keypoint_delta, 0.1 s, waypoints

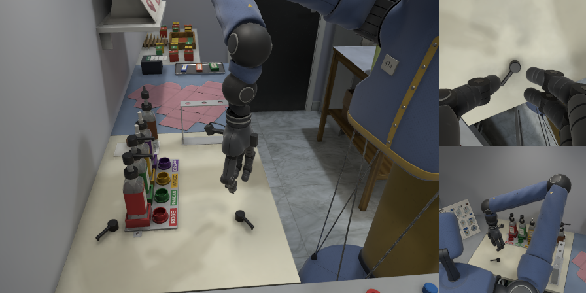R 47 561 688, 1 100 2, 41 -2 91, 32, tips 0 -28 176, 15 27 178, -15 27 178. Base. Camera 710, 0 55 83, 100 0 0

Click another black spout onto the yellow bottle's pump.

R509535499500499504503500493t500500500i500499500m500500500 B500500500
